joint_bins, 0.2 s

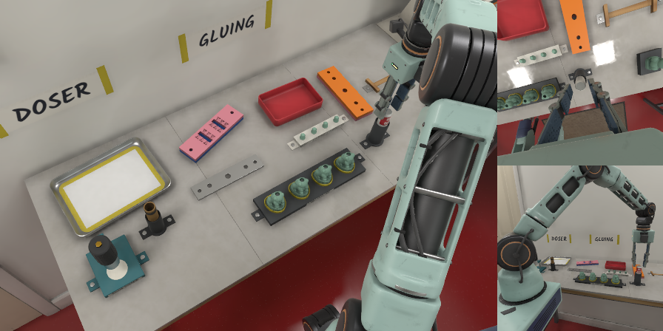R joints 48 40 0 80 1 60 -49, 421 -429 134, 1 0 -100, 1 -100 0, 40. Torso joints 329. Base. Camera 37 204 906, 45 -29 -84, -52 -85 1

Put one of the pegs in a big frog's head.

120 127 128 121 128 136 136 44 128 128 128 128
